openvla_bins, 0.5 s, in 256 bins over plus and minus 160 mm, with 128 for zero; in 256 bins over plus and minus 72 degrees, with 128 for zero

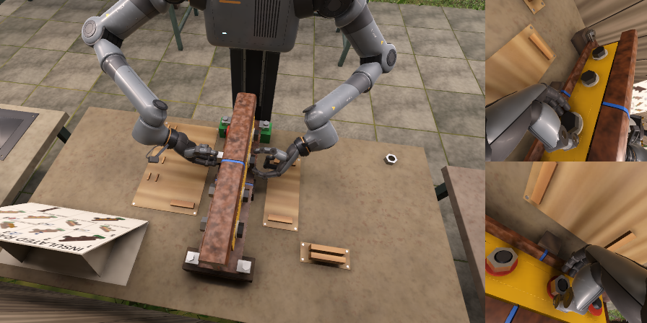R -90 -15 805, 99 13 -7, 2 36 93, 47, tips 17 15 123, 26 77 125, 6 78 124, -13 40 66. L 45 -1 791, -99 -13 8, 9 -93 -37, 47, tips 16 -15 124, 26 -78 124, 6 -78 124, -13 -40 66. Base. Camera 795, 0 -51 -86

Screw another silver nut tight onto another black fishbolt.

129 128 126 26 115 136 124 128 128 128 128 128 128 128 128 128 128 128 128 128 128 130 228 141 120 123 128 128 128 128 128 128 128 128 128 128 128 128 128 128 128
